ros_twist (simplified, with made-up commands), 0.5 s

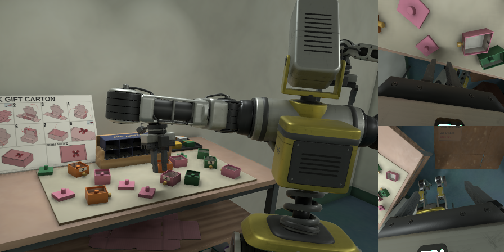R 352 -197 342, 0 0 -100, 0 -100 0, 110. L 152 417 95, -18 -16 -97, 66 -76 0, 25. Base. Camera -832 280 490, 97 5 -23, 7 -99 9

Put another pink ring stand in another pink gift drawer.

right_twist: {linear: {x: 0.000, y: 0.000, z: 0.000}, angular: {x: 0.00, y: 0.00, z: 0.00}}
right_gripper: {position: 0.110}
left_twist: {linear: {x: -0.060, y: 0.060, z: -0.022}, angular: {x: 0.00, y: 0.01, z: 0.44}}
left_gripper: {position: 0.025}
cmd_vel: {linear: {x: 0.000, y: 0.000}, angular: {z: 0.000}}
